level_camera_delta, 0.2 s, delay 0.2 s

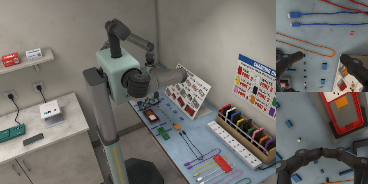R 12 1164 1394, -1 100 -1, -100 -1 -7, 1, tips 0 -10 128, 23 85 142, 0 8 130, -23 93 137. L 14 1074 1647, 0 100 1, 90 0 43, 64, tips 0 41 140, 23 -101 130, 0 -40 141, -23 -103 129. Base. Camera 2066, -6 59 81, 99 10 0

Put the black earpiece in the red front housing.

R471504482499573499499t500502499i500500500m500497499r500500500 L500500500500500500499t500500500i500499499m500499500r500500500 B500500500
